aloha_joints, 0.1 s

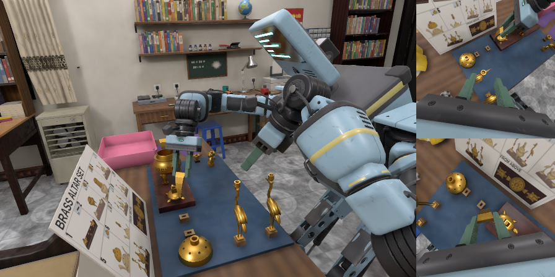R joints 129 31 -86 94 -88 73 11, 588 -75 158, 23 32 -92, 80 -60 0, 33. L joints 111 42 -42 130 87 -99 -144, 446 134 266, 40 -40 -82, -71 -71 0, 40. Torso joints 326. Base. Camera 695 637 533, -26 -90 -34, -95 29 -5
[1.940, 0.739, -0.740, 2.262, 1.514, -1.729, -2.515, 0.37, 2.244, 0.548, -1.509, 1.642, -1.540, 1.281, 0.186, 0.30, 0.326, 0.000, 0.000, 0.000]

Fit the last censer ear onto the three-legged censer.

[1.941, 0.739, -0.740, 2.262, 1.514, -1.729, -2.514, 0.37, 2.287, 0.565, -1.530, 1.712, -1.618, 1.312, 0.503, 0.00, 0.326, 0.000, 0.000, 0.000]
